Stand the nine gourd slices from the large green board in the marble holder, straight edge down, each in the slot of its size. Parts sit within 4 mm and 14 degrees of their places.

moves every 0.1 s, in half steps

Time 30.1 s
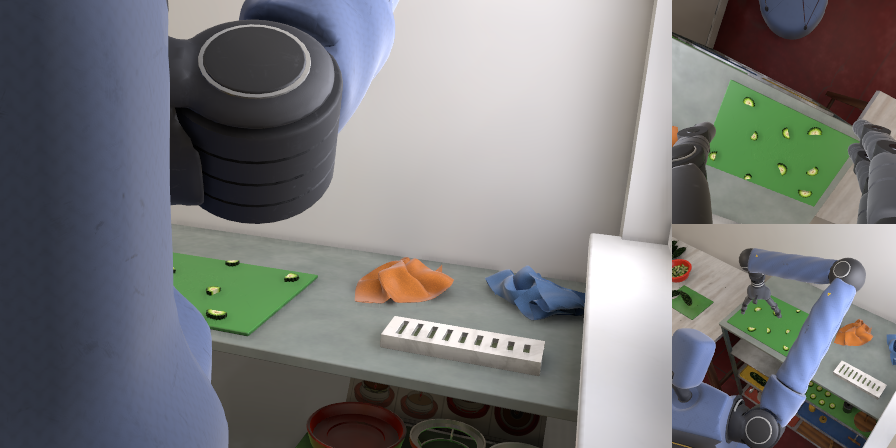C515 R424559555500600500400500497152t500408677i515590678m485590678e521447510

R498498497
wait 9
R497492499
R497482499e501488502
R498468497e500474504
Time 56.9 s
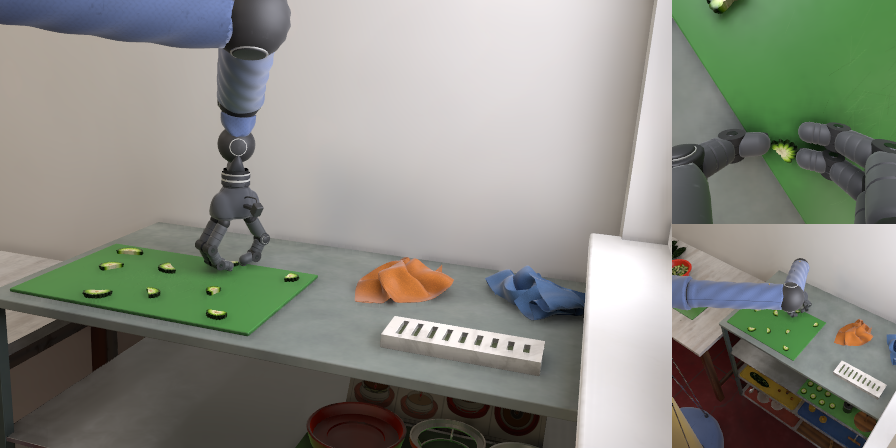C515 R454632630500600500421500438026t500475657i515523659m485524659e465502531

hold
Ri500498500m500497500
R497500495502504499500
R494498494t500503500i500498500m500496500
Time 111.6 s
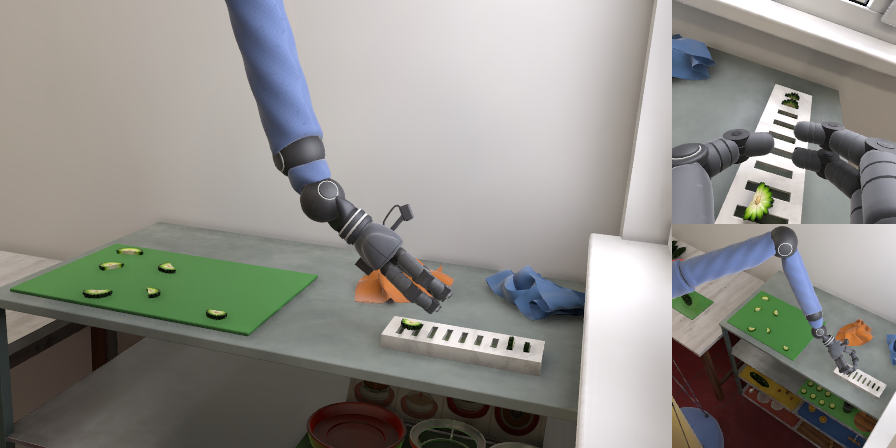C515 R551612538581552474482480404018t500478659i515519660m485519660e451456558

R557506470475494461500
R546506475479496468500
R523504488491498482500
hold
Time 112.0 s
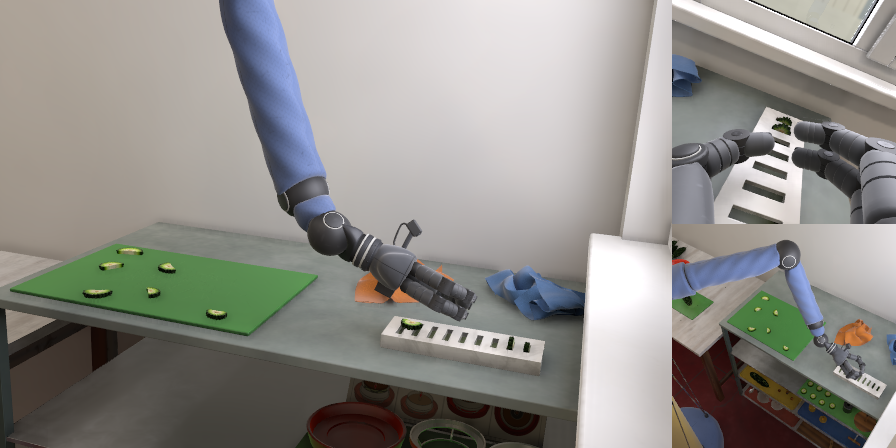C515 R560612535589535471480473406018t500479659i515519660m485519660e452474562

hold
hold
hold
R492492503504500509500t500499500i500502500m500502500
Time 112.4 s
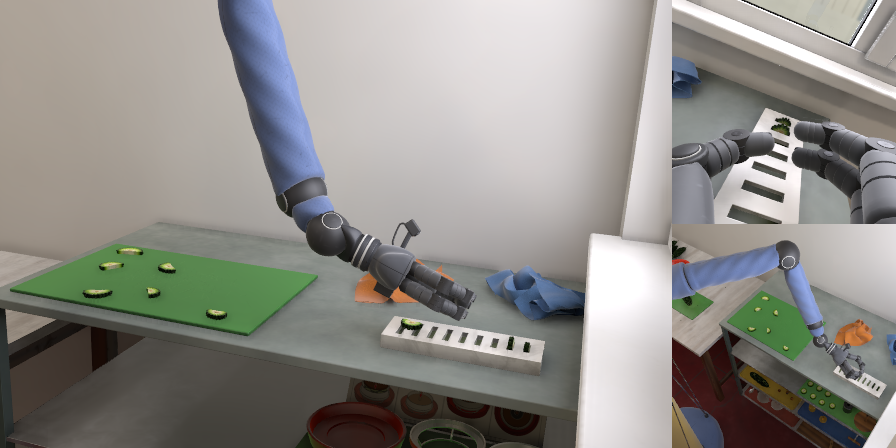C515 R559613535589535471480473406018t500478659i515519660m485519660e452474562

R483486504509500521500t500490501i500510500m500510500
R481478503518504536500t500487500i500514500m500514500
R478482502530508550500
R479480504540514558500
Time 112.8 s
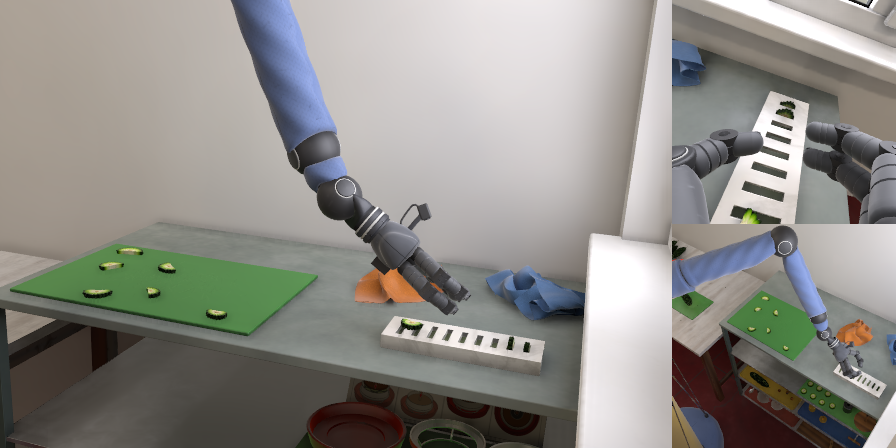C515 R555611536575562476482483403043t500466659i515532660m485532660e450456559

R478484507545522562500e498414444
R481486507545530562500t500499500e510442431
R482490505543534560500e517476441
R482494502541542557500e516512473
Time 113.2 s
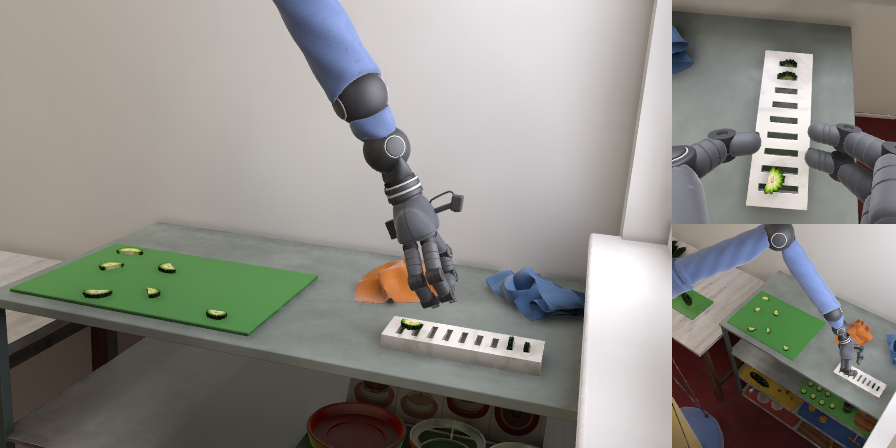C515 R550610537539591487463502407046t500465658i515534660m485534660e450441547

R481496503537548554500e517542496
R477494505531556549500e523562502
R474496505525562543500e528568492
R470500505517570530500e525548477
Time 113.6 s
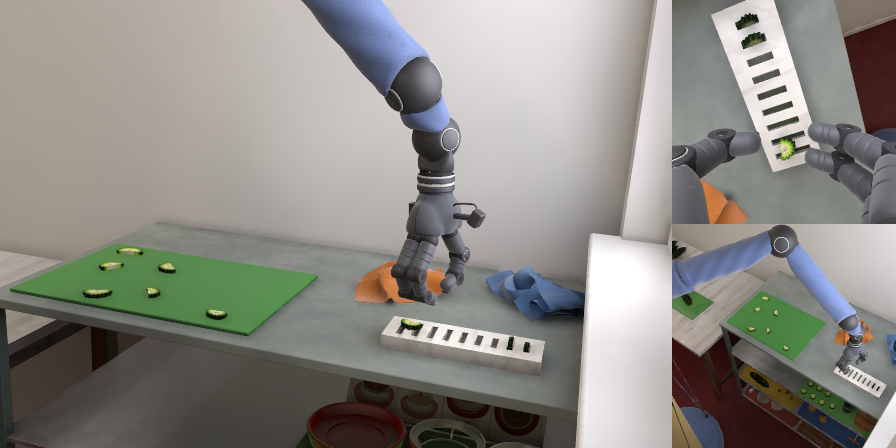C515 R545610539505600498427502431046t500465658i515534660m485534660e453447547

R467504504508574516500
R466508506504574507500
R468510506501568502500
R473516506500560500500
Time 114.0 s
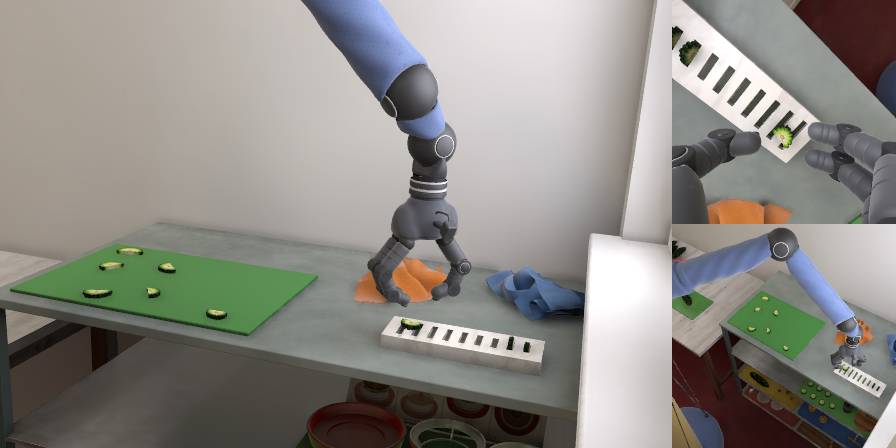C515 R539613540500600500403500477046t500465658i515534660m485534660e455446539

R477518505500548500500
R483522506500530500500
R489522505498514501500
R492514503
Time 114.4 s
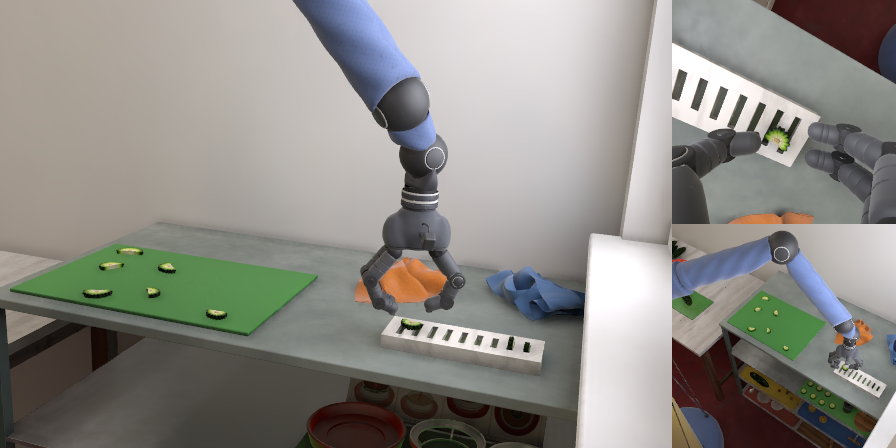C515 R536618541500600500400500496046t500465658i515534660m485534660e456447537

R496504500500502500500
hold
hold
hold
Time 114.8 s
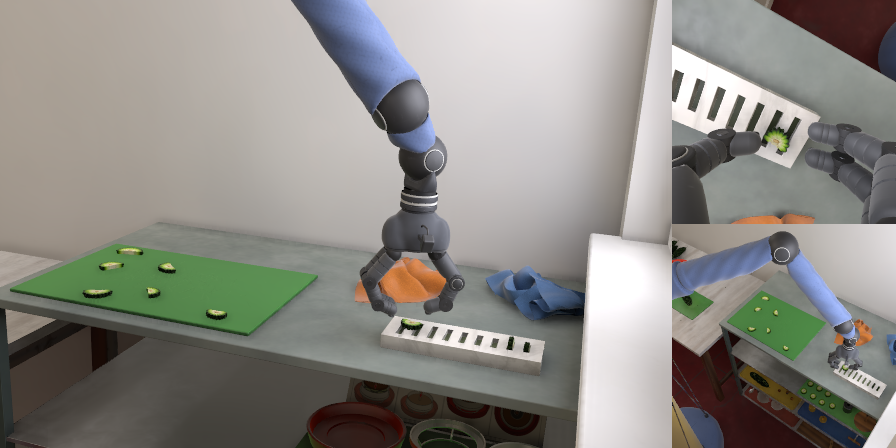C515 R536618541500600500400500497046t500465658i515534660m485534660e457447537

hold
R500512504t500504500i500495500m500495500
R505526508500502500500
R507532507t500504500
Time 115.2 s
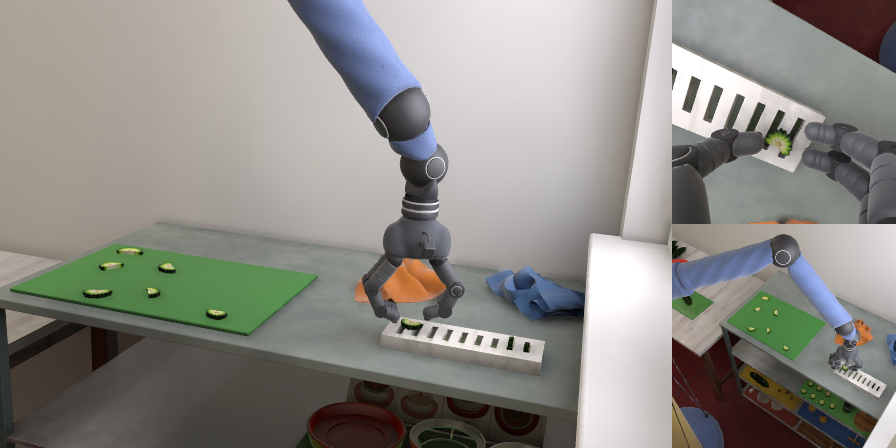C515 R537622542499600500400499498039t500468658i515530660m485530660e458450537

R506526506499502498500t500503499i500499499m500499499
R502518503t500501500
R500510500
R496504500
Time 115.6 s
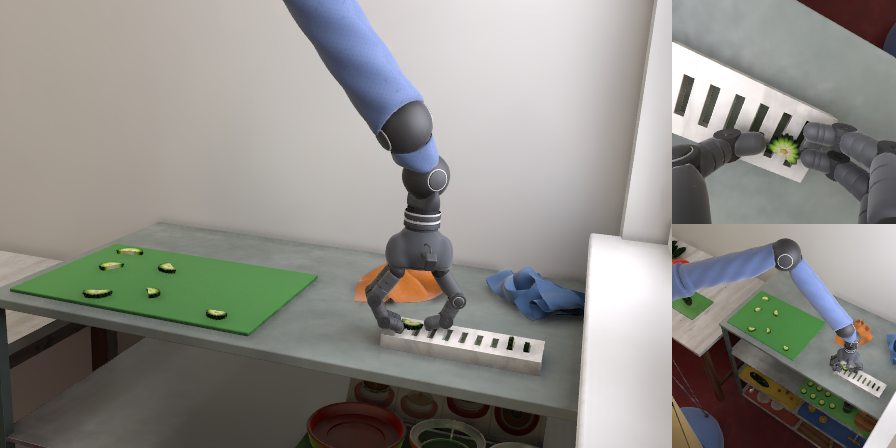C515 R538627542500600500400500498037t500470658i515529659m485529659e459455538

R496500500
Ri500500501m500500501
hold
Rt500500501
R496502500
Ri500499500m500499501
R496504500
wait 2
R496502500i500499500m500499500
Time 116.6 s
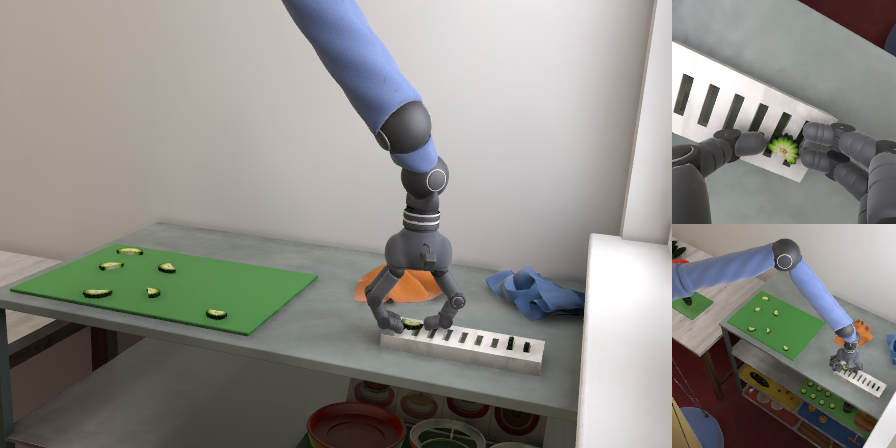C515 R538626542500600500400500498036t500470658i515528660m485529660e459456538

R497500502501502502500t500502499i500498499m500498499
Rt500504498i500496498m500496499
Rt500504499i500497499m500497499
R496496500t500502500i500498500m500499500
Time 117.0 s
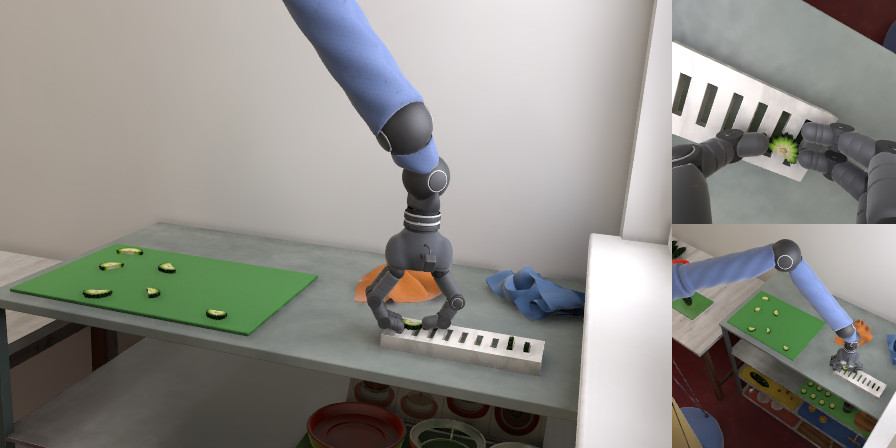C515 R538627543499600500400499499031t500473657i515527659m485526659e459456538

Ri500498500
Ri500498500m500499500
Rt500501500m500498500
hold
Rt500502500i500498500
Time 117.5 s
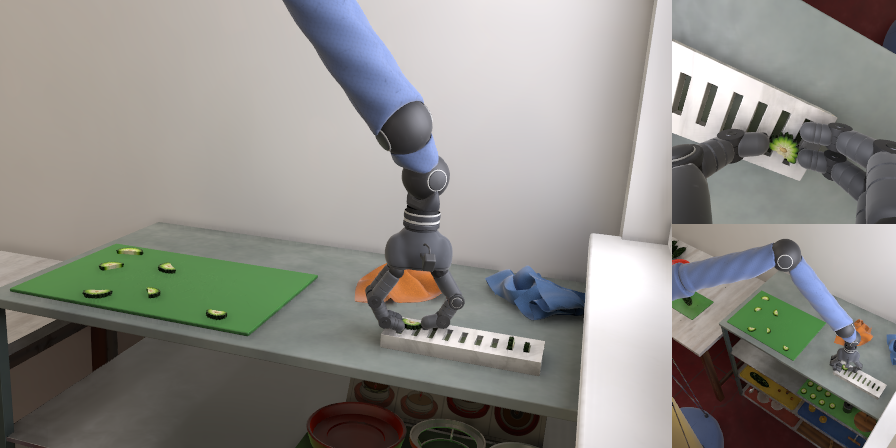C515 R538627543499600500400499499029t500474657i515525659m485526659e459455538

Ri500498500
Rt500502500i500498500m500498500
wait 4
R497496499
R497492499
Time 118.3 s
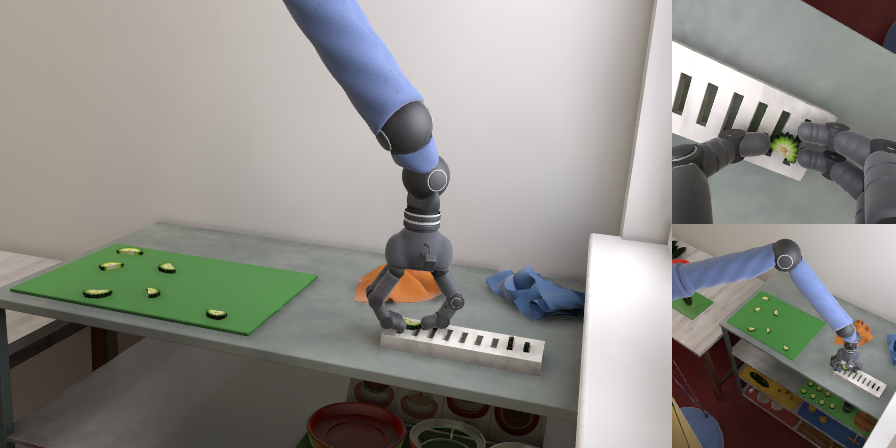C515 R538627543499600500400499499027t500475658i515523659m485525660e459455538

R497488499
R497482499
R496480500
R497484499
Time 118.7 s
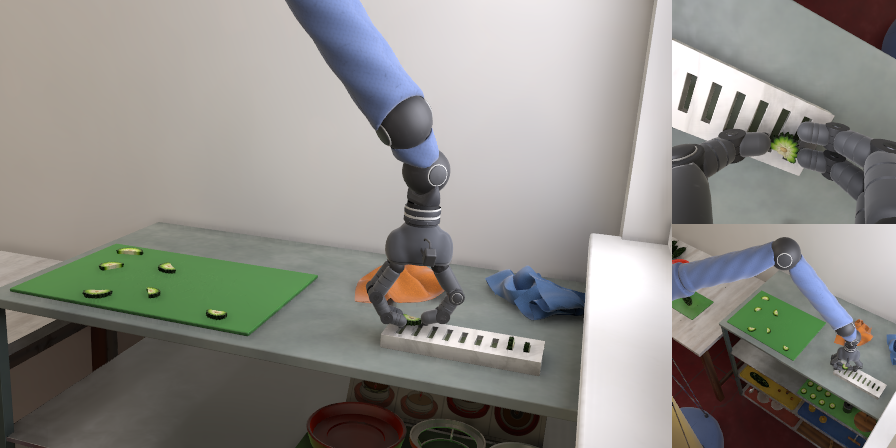C515 R538624543499600500400499499027t500475658i515523659m485525660e458453537

hold
hold
hold
R500484496500498500500
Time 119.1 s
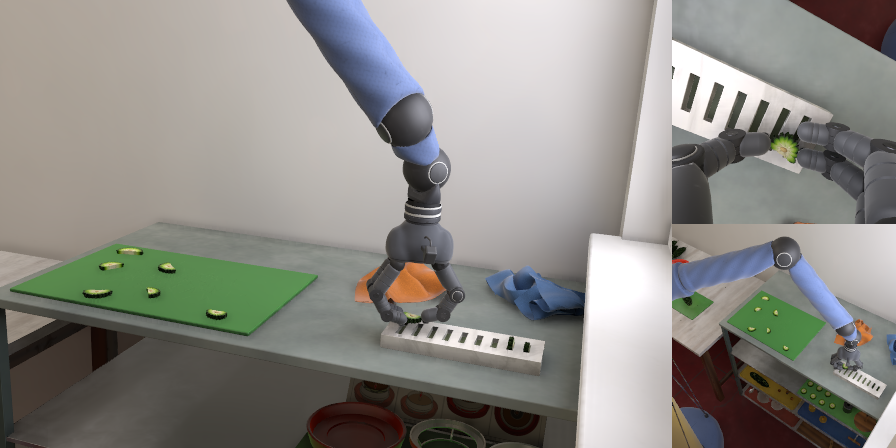C515 R538623543499600500400499499027t500475658i515523659m485525660e458453537

R502472492499496498500
R505470490497490495500
R506476491497484492500
R507482493495480489500
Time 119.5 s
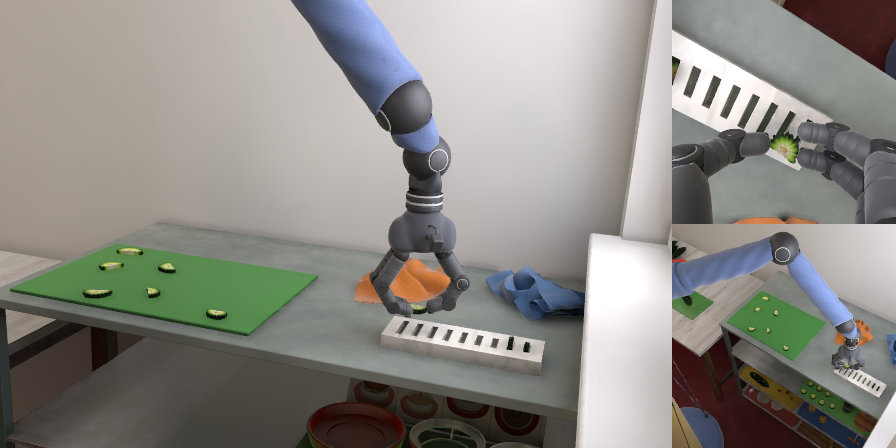C515 R540618541504600499401504490027t500475658i515523659m485525660e457449538

R507486493494480487500
R508490495492480488500
R508488495491480487500
R507490496491480487500
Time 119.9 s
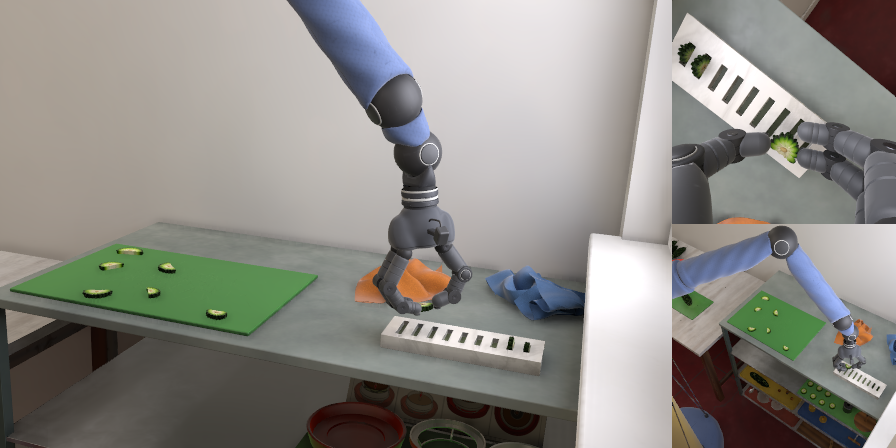C515 R543616540513599495404512475027t500475658i515523659m485525660e454447544

R505490497491480487500
R505492497490480485500
R507492496490482485500
R508492495489482486500
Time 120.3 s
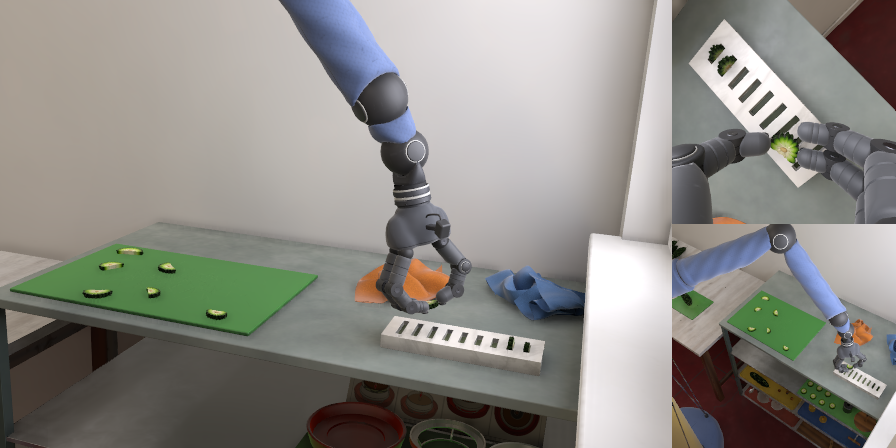C515 R545615539524597491410519461027t500475658i515523659m485525660e451445549

R506494494489482486500
R507494496489482486500
R507494496487482487500
R507494496487482487500
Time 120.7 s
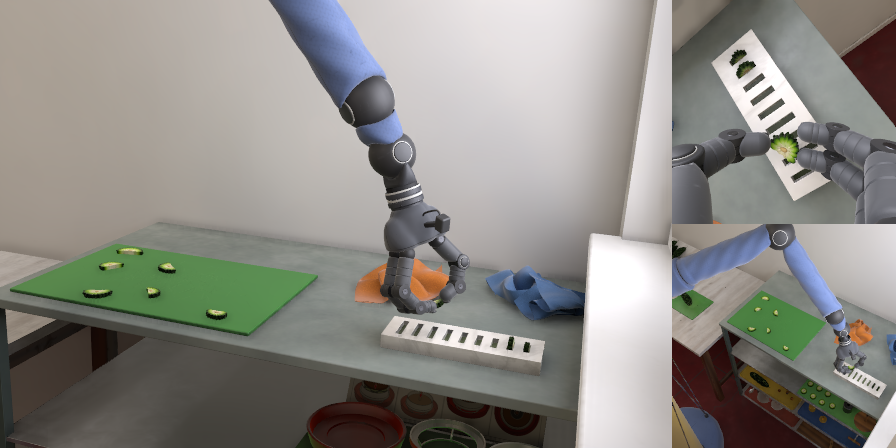C515 R547614538535593486418523447027t500475658i515523659m485525660e449445554

R508494495487482487500
R508494495486484485500
R507496496486484485500
R507494496484484486500
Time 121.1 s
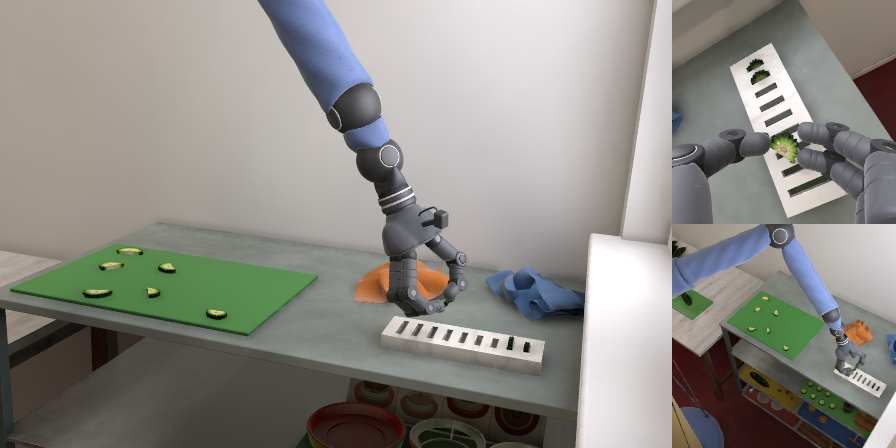C515 R550614537546587482428524435027t500475658i515523659m485525660e447446558

R507494496484484486500
R508496497484484486500
R508496495484484486500
R508496495484486486500
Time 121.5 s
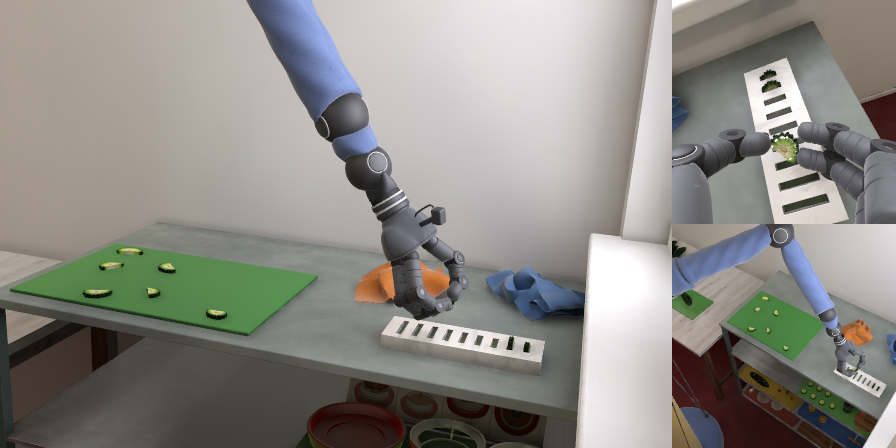C515 R552613536556580478439522424027t500475658i515523659m485525660e446448562

R508498495482486488500
R508498495482486488500
R509498496482486488500
R509498496482486488500
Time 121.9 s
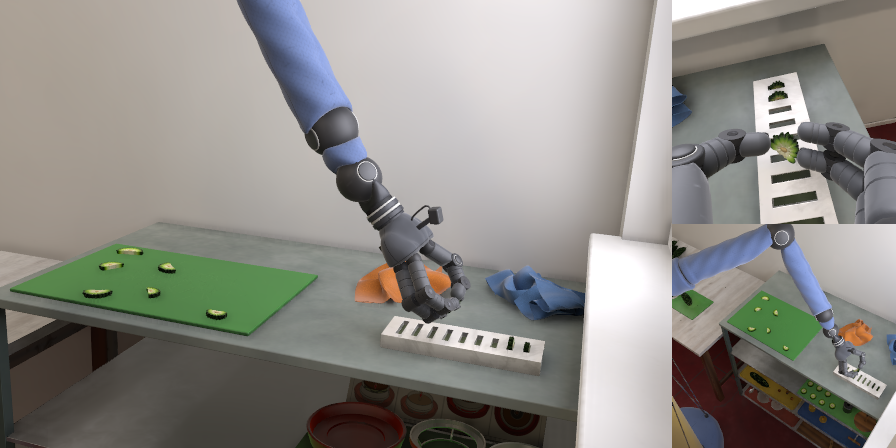C515 R554613536565572475449517416027t500475658i515523659m485525660e445452565

R508498495480488487500
R508498495480488487500
R510498493480488487500
R511498495481490486500
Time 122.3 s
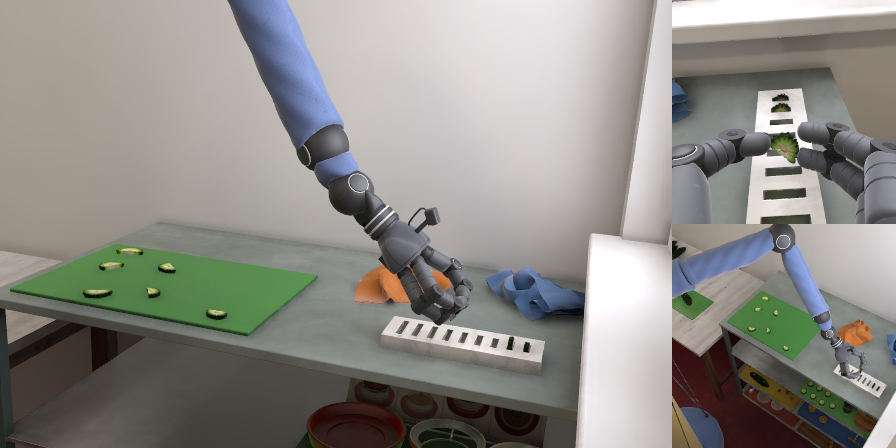C515 R557613534573562471458508410027t500475658i515523659m485525660e446458567

R509500496481490486500
R510500493480490487500
R512500492480490487500
R512500492480492487500m500498500
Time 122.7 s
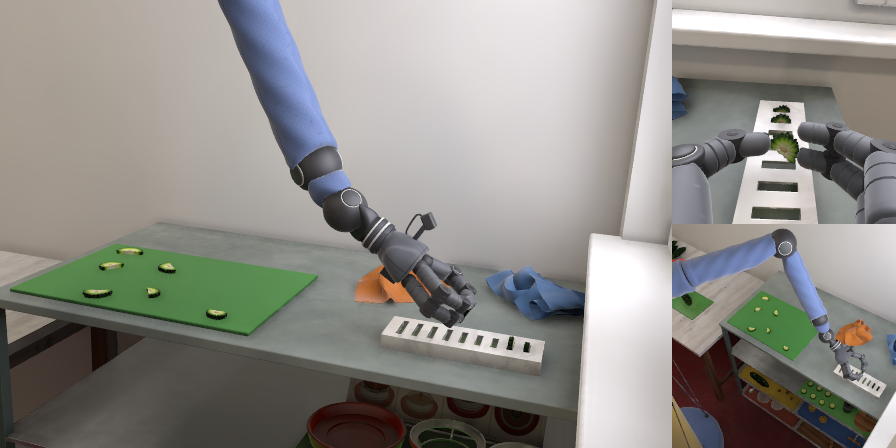C515 R560613534580551469465499406027t500475658i515523659m485525660e447465568

R511500495480492487500
R512502492479492485500t500502499i500499500
R515504493479494485500m500498499
R516504492480494484500m500497499
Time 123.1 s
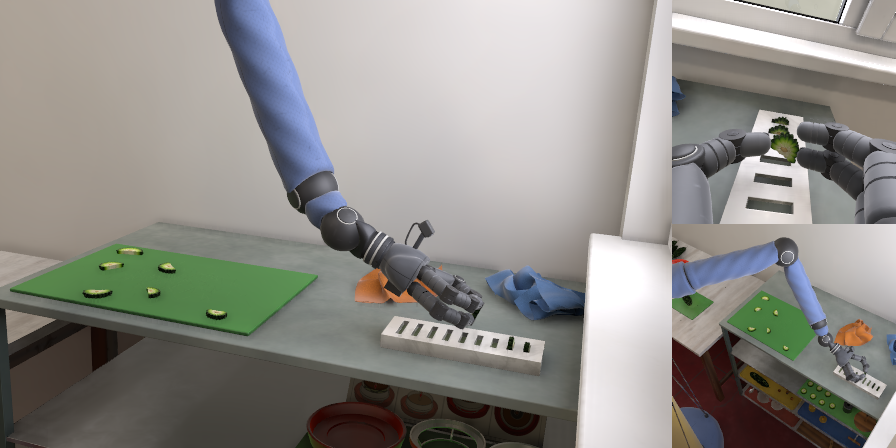C515 R563613533586538466468487406026t500475658i515522659m485525660e449475568

R519504493482494483500t500502500
R520508490485496484500
R520510490489498486500
R518510491493500490500i500499500
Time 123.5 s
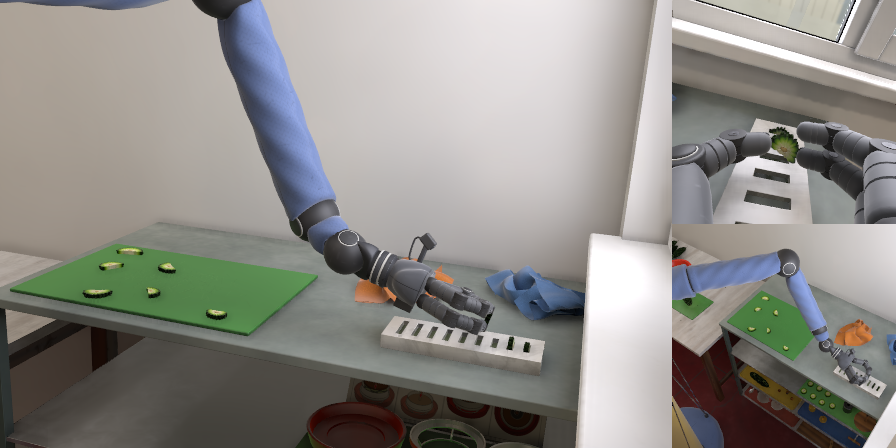C515 R568615531590526465469481407025t500476658i515522659m485524660e451487566

R515508493
R507506496
hold
hold
hold
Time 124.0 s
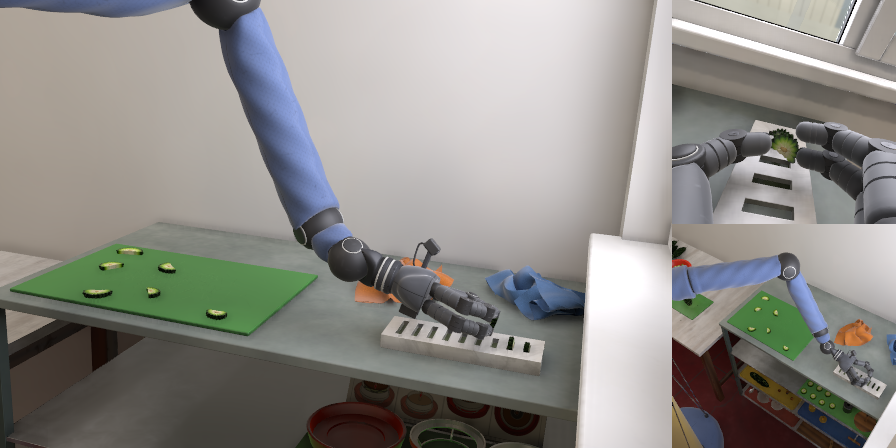C515 R570617531590525465469481407025t500476658i515521659m485524660e452491566

R501504497499498498500
R504510495
R504514495498498497500
R503510498
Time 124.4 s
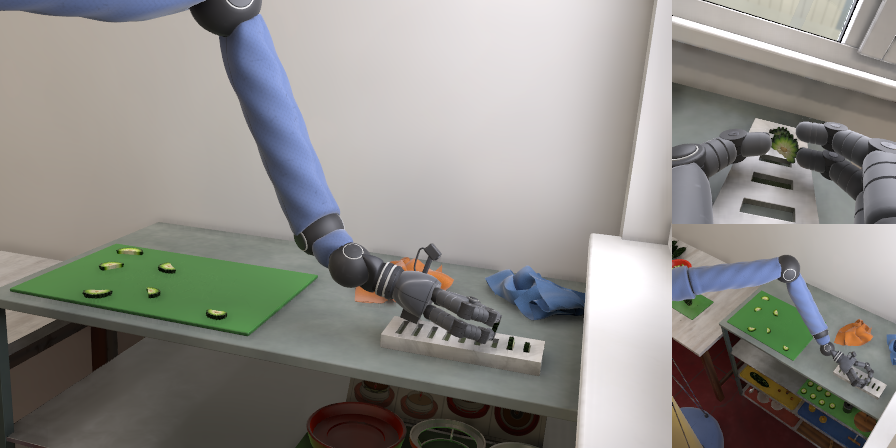C515 R571619530591523465469480407025t500476658i515521659m485524660e452495565

R503508498499498498500
R502502496
R502502496
R501500497
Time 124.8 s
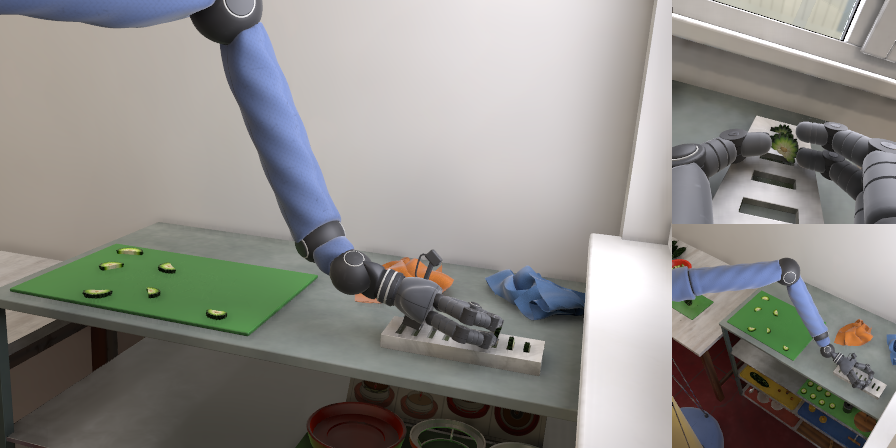C515 R572621530591522466470480407025t500476658i515521659m485524660e452497564

R501502497
R499500498
R497500499
R496500500
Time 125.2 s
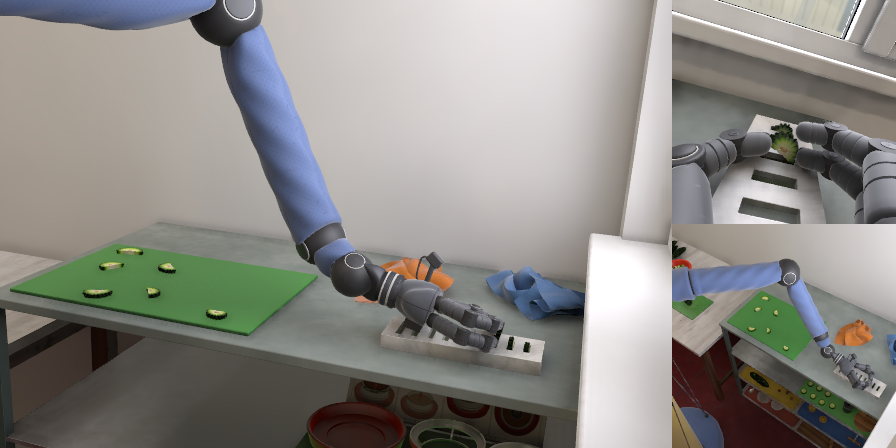C515 R572621530591522466470480407025t500476658i515521659m485524660e452498564

R494500499
R493500500
hold
hold
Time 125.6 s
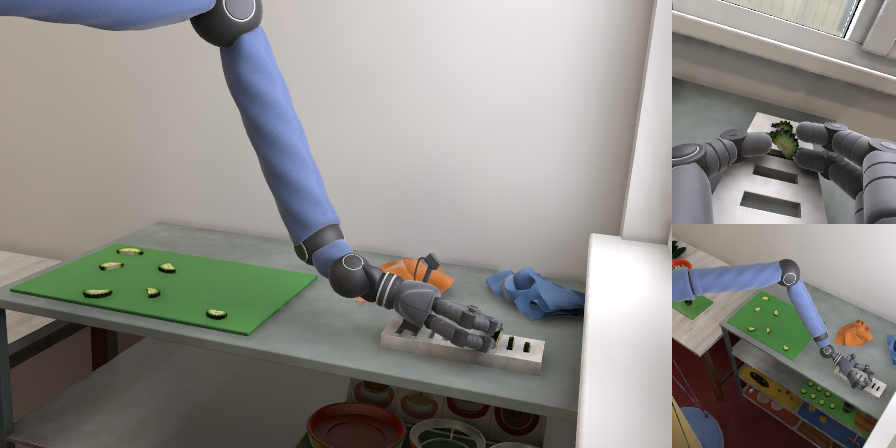C515 R571622530591522466470480407024t500476658i515521659m485524660e452499564

R497498499t500499500m500500501
Ri500501500m500502500
R496496500t500497500i500503500m500503500
Rm500503500
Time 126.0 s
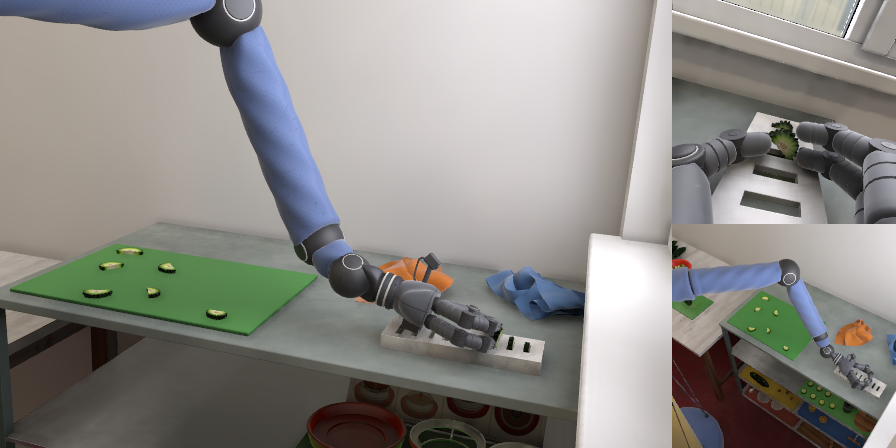C515 R571622530591522466470480407026t500475658i515522659m485525660e452499564

hold
Rm500501500
Rt500499500m500499500
Rt500496501i500503500m500502500
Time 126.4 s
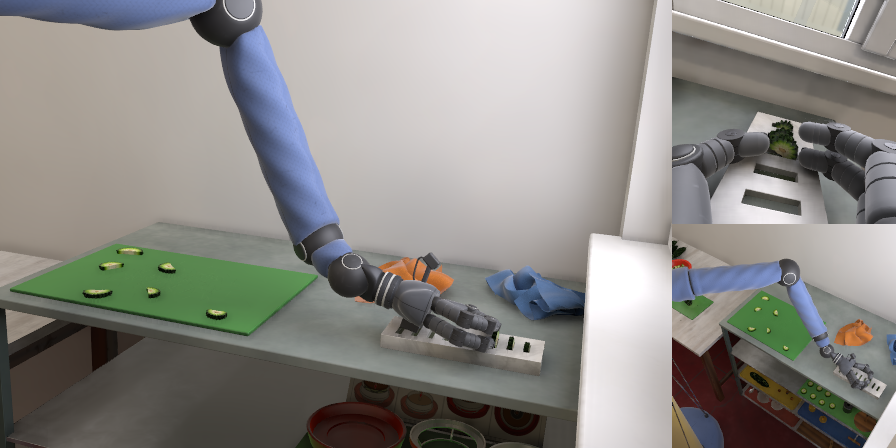C515 R571622530591522466470480407029t500473658i515524659m485527660e452498564

R497494499t500496500
R494492499t500496500i500502500
Rt500499500i500502500
R497496499
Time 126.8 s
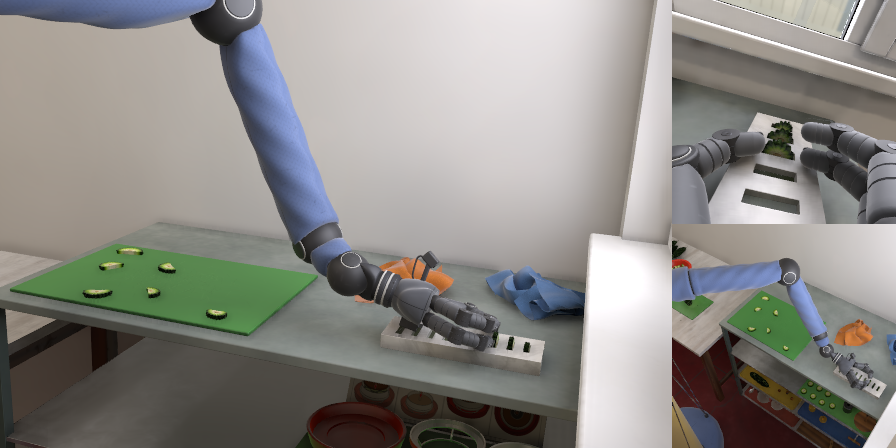C515 R570621530591522466470480407036t500469658i515527659m485528660e452498564

Ri500502501
hold
hold
R499490498
R496482498t500496500i500504500m500504500
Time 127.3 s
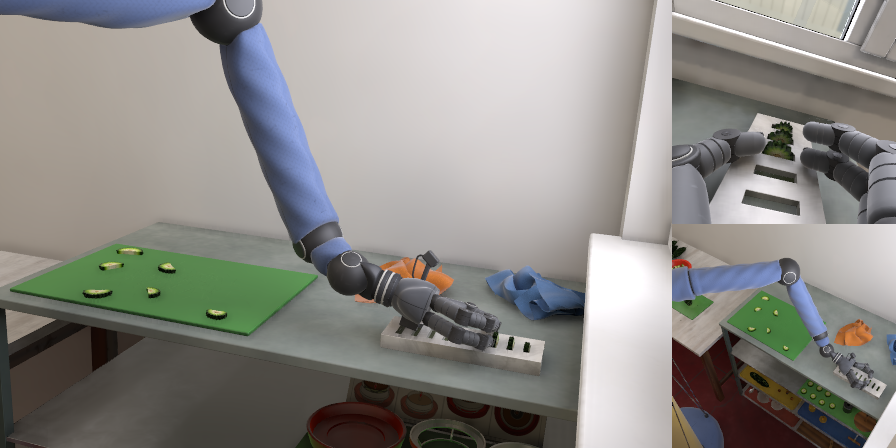C515 R570621531591522466470480407037t500469658i515528660m485529660e452497564

R487470501502500503500i500505500m500505500
R473464506503500508500
R457456511507500519500t500498500
R439460513516502532500
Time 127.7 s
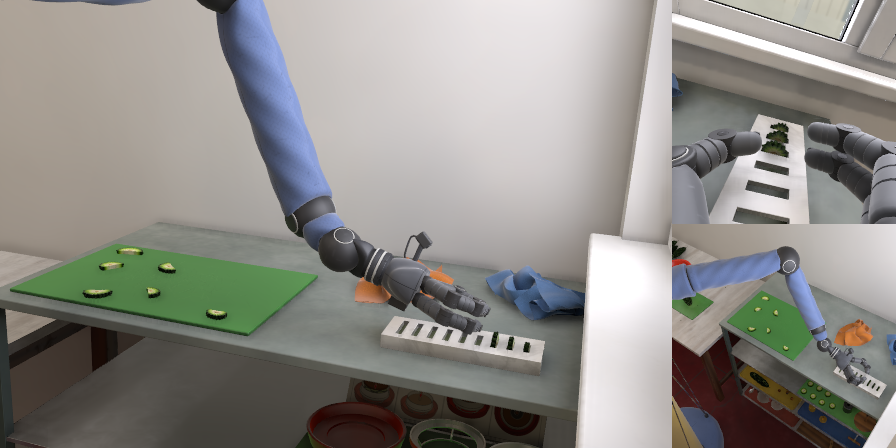C515 R564614532589532468472481406045t500465658i515533660m485533660e451485567

R430462517524504544500
R423470517530506550500e468358506
R420474516534510552500e471372492
R421480518534512552500e477390479
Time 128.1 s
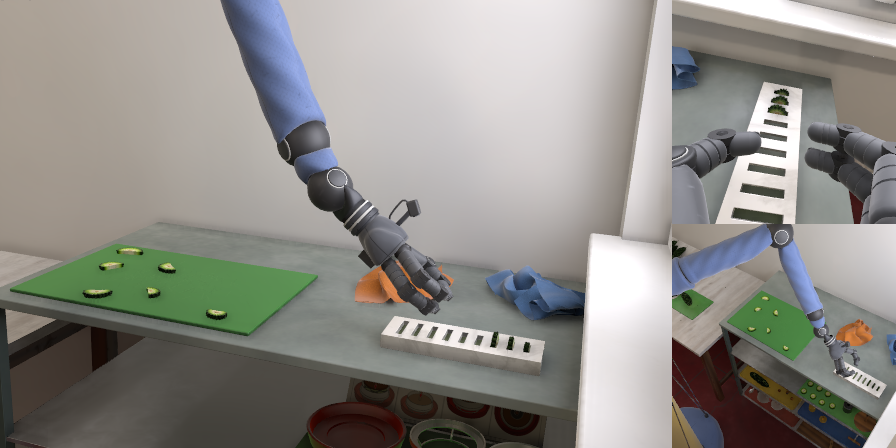C515 R547609536571565474472492404046t500465658i515533660m485533660e444454569

R421484518534516552500e483410473
R421488518534518552500
R418490517534520549500
R415494516531524549500
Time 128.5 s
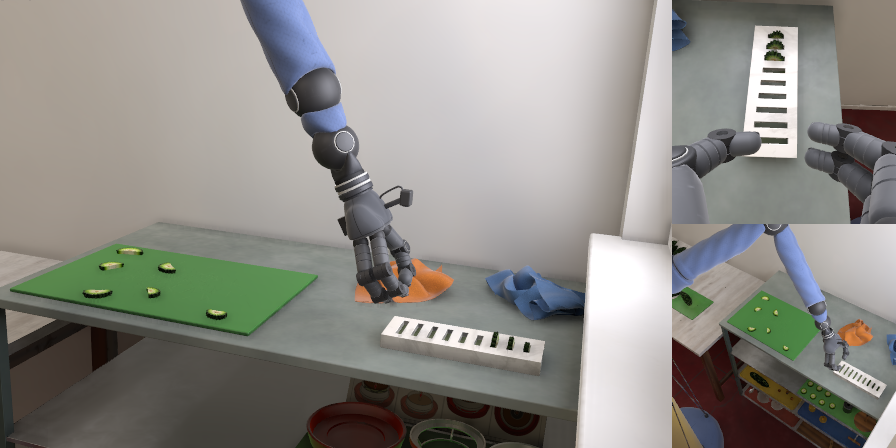C515 R530609540542589485460503408046t500465658i515533660m485533660e440435562

R414494518529526545500
R412498519525528543500
R408502519523530540500
R404502521518532536500
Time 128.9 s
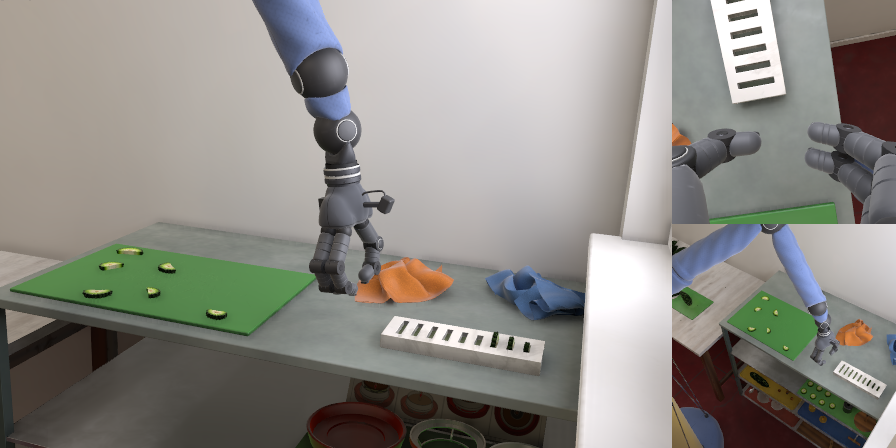C515 R510609543513599495441504419046t500465658i515533660m485533660e441427552

R398506523514534529500
R394508523510536520500
R391510523506538513500
R389512524502538506500
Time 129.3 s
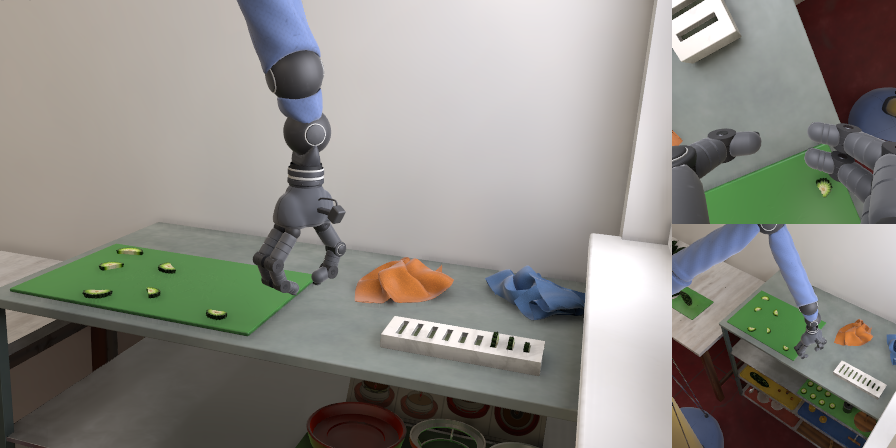C515 R488612548501600500421501438046t500465658i515533660m485533660e442423545

R389516527499538503500
R390520526500538500500
R395522522501534502500
R403524520499532503500
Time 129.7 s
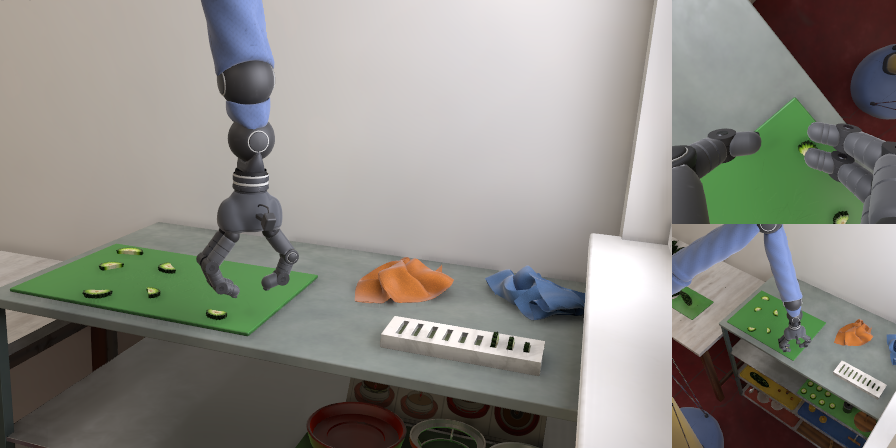C515 R466616553501600500408501461046t500465658i515533660m485533660e442421544

R420526516498526501500
R433528515500518500500
R453526509500510500500
R472522504e517532504
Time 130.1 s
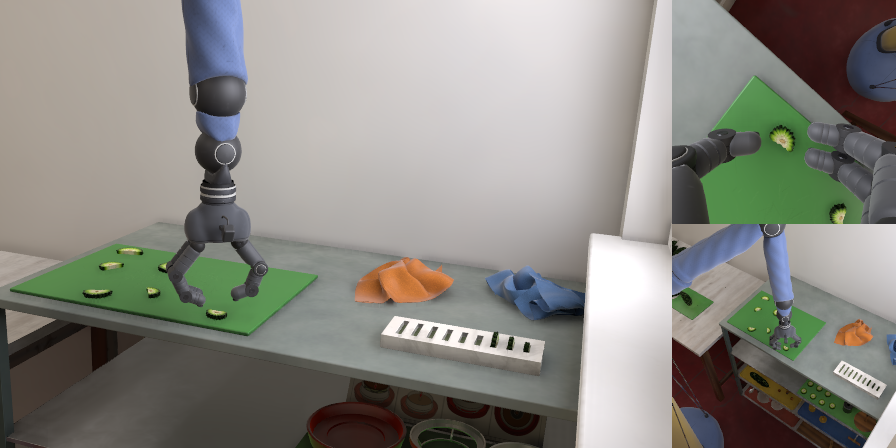C515 R453623556501600500404501473046t500465658i515533660m485533660e444426545

R487514501e513524501
R494504499501500502500
hold
hold
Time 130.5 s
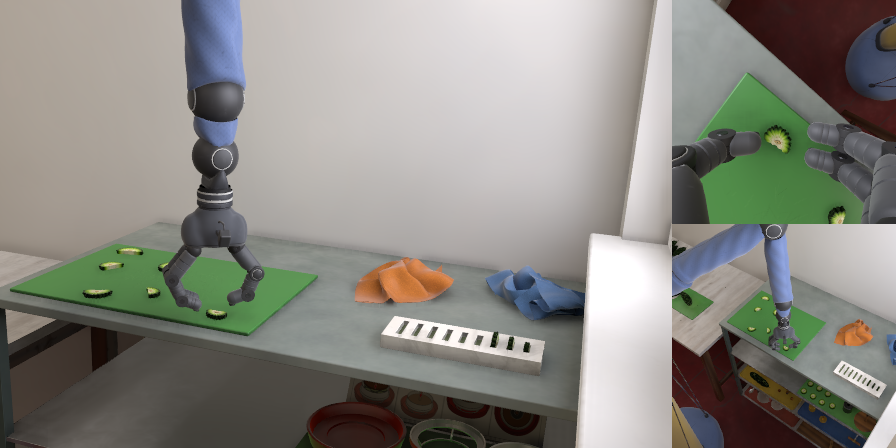C515 R452624556500600500404500473046t500465658i515533660m485533660e445428545

R502510503t500502500i500497500m500496500
R504524507t500503500i500496500
R503530508t500503500m500496500
R504526507t500503500i500499500m500499500
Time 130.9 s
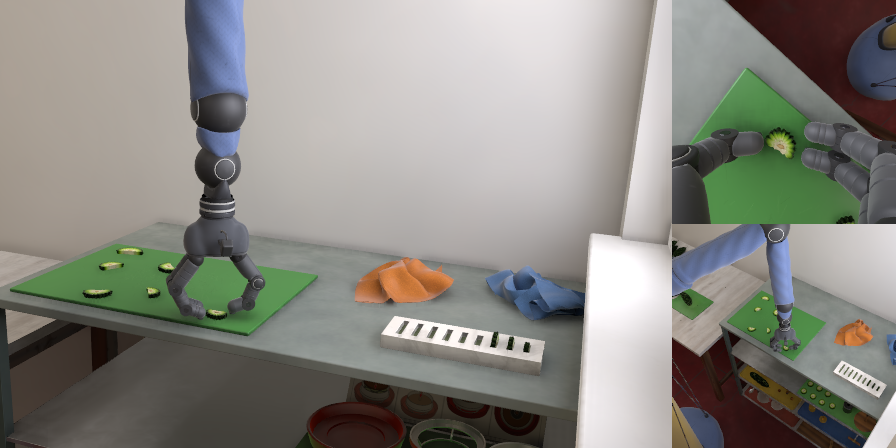C515 R453629558500600500404500473039t500468658i515530660m485530660e446432547

R502518503t500504499i500498499m500498499
R497512499t500501500i500499500m500499500
Rt500501500i500498500m500498500
Rt500502500i500497500m500497500
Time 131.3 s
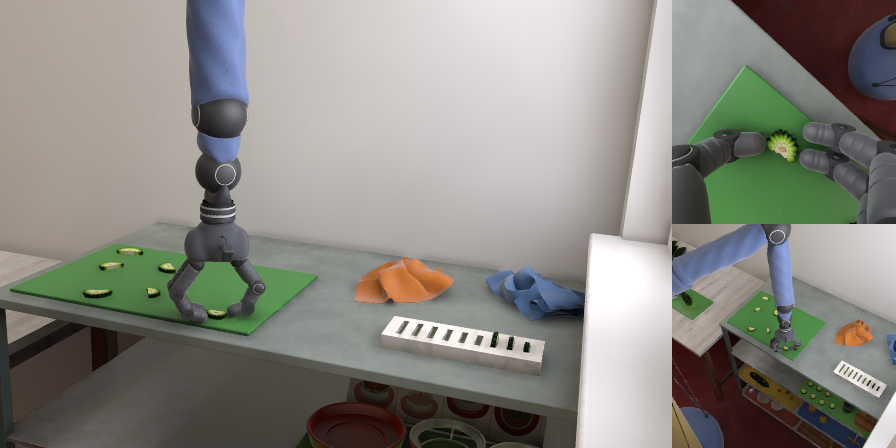C515 R453631558500600500404500473035t500470657i515528659m485528659e447435548

Rt500503500
hold
Rt500501501
R499500498t500502500i500498500m500498500
R498498497m500497500
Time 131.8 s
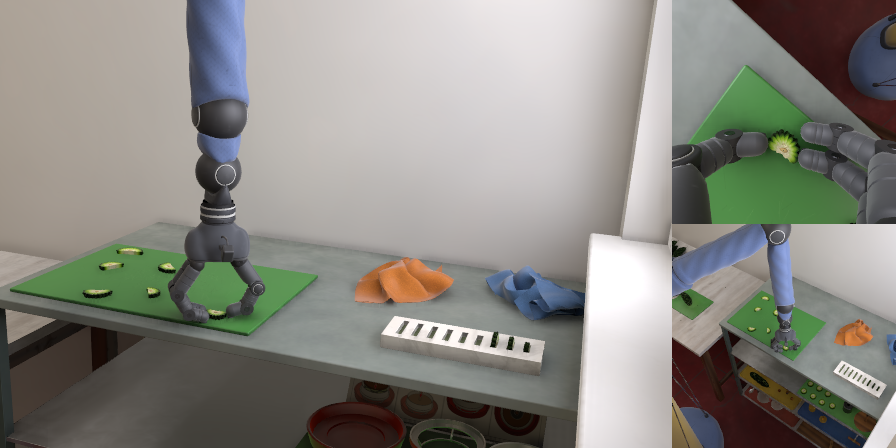C515 R454631558500600500404500473031t500472657i515526659m485526659e447435548

Rt500503500i500497500m500496500
Rt500503500
Rt500504500i500498500m500496500
R498498497t500504499i500498500
